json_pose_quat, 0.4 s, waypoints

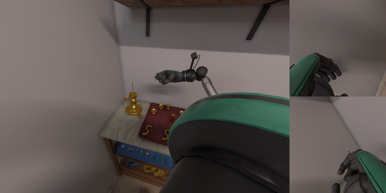R 357 -458 369, 35 88 -32, 93 -37 -2, 10, tips 18 29 106, 18 65 108, 6 44 74, -10 40 66, -22 39 60. L 268 230 -13, -3 4 -100, -100 5 3, 39, tips 15 -20 124, 21 -74 125, 4 -74 126, -12 -75 122, -28 -76 109. Base. Head -46 34. Camera 71 -64 602, 57 -59 -57, -72 -70 1
{"right": {"position": [0.357, -0.458, 0.369], "rotation": [0.331, -0.678, -0.451, -0.477], "gripper": 0.010, "thumb": [0.018, 0.029, 0.106], "index": [0.018, 0.065, 0.108], "middle": [0.006, 0.044, 0.074], "ring": [-0.010, 0.040, 0.066], "little": [-0.022, 0.039, 0.060]}, "left": {"position": [0.268, 0.230, -0.013], "rotation": [0.003, -0.690, 0.723, 0.027], "gripper": 0.039, "thumb": [0.015, -0.020, 0.124], "index": [0.021, -0.074, 0.125], "middle": [0.004, -0.074, 0.126], "ring": [-0.012, -0.075, 0.122], "little": [-0.028, -0.076, 0.109]}, "base": [0.000, 0.000, 0.000], "head": [-0.798, 0.595]}

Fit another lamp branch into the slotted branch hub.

{"right": {"position": [0.329, -0.458, 0.289], "rotation": [0.291, -0.599, -0.642, -0.380], "index": [0.018, 0.064, 0.108], "middle": [0.006, 0.044, 0.073], "ring": [-0.010, 0.040, 0.065], "little": [-0.021, 0.039, 0.060]}, "left": {"position": [0.268, 0.231, -0.014], "thumb": [0.015, -0.019, 0.124], "middle": [0.004, -0.074, 0.125], "little": [-0.027, -0.077, 0.109]}, "head": [-0.786, 0.594]}
